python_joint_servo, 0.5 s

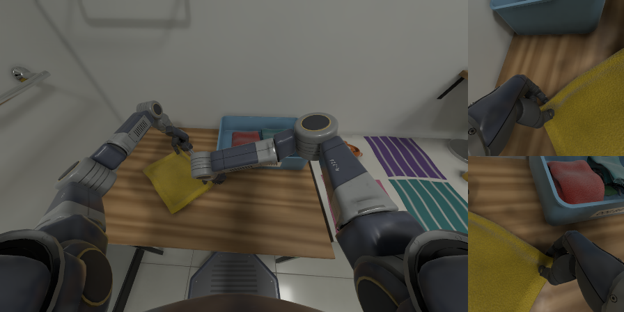R joints -6 81 -107 82 61 -76 146, 432 113 27, -7 41 -91, 70 -63 -34, 1, tips 15 35 124, 16 59 125, 7 44 69, -10 40 62, -21 40 56. L joints 32 68 -69 44 75 -79 -41, 594 264 26, -31 19 -93, -60 72 35, 0, tips 16 -35 124, 16 -57 125, 7 -44 67, -10 -42 59, -22 -40 54. Torso joints 500. Base. Head 0 52. Camera 109 2 614, 61 0 -79, 0 -100 0
right.servo_j([-0.106, 1.422, -1.871, 1.437, 1.073, -1.331, 2.549])
right.gripper.move(0.001)
right.move_thumb(0.015, 0.035, 0.124)
right.move_index(0.016, 0.059, 0.125)
right.move_middle(0.007, 0.044, 0.069)
right.move_ring(-0.010, 0.040, 0.062)
right.move_little(-0.021, 0.040, 0.056)
left.servo_j([0.565, 1.187, -1.208, 0.765, 1.316, -1.372, -0.707])
left.gripper.move(0.000)
left.move_thumb(0.016, -0.035, 0.124)
left.move_index(0.016, -0.057, 0.125)
left.move_middle(0.007, -0.044, 0.067)
left.move_ring(-0.010, -0.042, 0.059)
left.move_little(-0.022, -0.040, 0.054)
torso.move(0.500)
base.move(0.000, 0.000, 0.000)
head.move(0.000, 0.908)

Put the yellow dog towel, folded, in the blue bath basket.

right.servo_j([-0.139, 1.470, -1.893, 1.445, 1.088, -1.385, 2.590])
right.gripper.move(0.015)
right.move_thumb(0.015, 0.026, 0.124)
right.move_index(0.015, 0.069, 0.125)
right.move_middle(0.007, 0.043, 0.074)
right.move_ring(-0.010, 0.040, 0.066)
right.move_little(-0.021, 0.039, 0.060)
left.servo_j([0.595, 1.186, -1.192, 0.812, 1.341, -1.350, -0.699])
left.gripper.move(0.015)
left.move_thumb(0.015, -0.025, 0.124)
left.move_index(0.015, -0.069, 0.125)
left.move_middle(0.007, -0.043, 0.074)
left.move_ring(-0.010, -0.040, 0.066)
left.move_little(-0.021, -0.039, 0.059)
torso.move(0.499)
